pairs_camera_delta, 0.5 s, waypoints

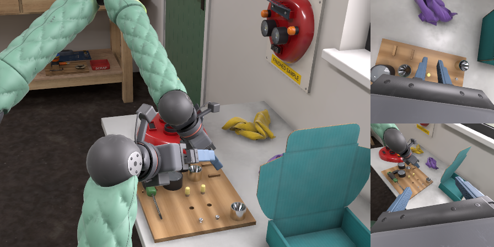R -5 71 967, 52 5 86, 85 -17 -50, 110. L 82 104 1348, 51 69 51, 29 42 -86, 25. Camera 1608, 4 -88 -47

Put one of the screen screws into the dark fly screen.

R: position x=+0 y=+0 z=+0 | L: position x=+2 y=+74 z=-95 rotation rx=+1.7 ry=+27.6 rz=+3.1
